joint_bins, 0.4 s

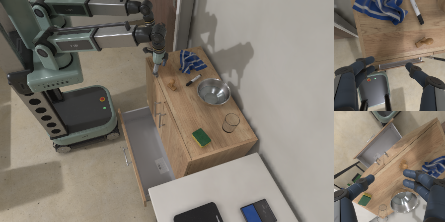R joints 33 108 178 5 -107 -83, 545 -463 943, 7 7 -100, 61 79 9, 59, tips 0 -40 140, 12 35 136, -12 35 136. L joints -32 99 198 4 -85 112, 611 -201 865, 18 -19 -97, -19 -97 16, 68, tips 0 45 146, 12 -40 147, -12 -40 147. Torso joints 601. Camera 256 -1270 1849, 22 51 -83, 94 -33 5

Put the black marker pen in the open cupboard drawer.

108 117 152 134 146 206 107 128 131 126 128 125 127 128 125 127 125 122 108 135 156 113 134 128 129 128 128 122 128 128 122 128 128
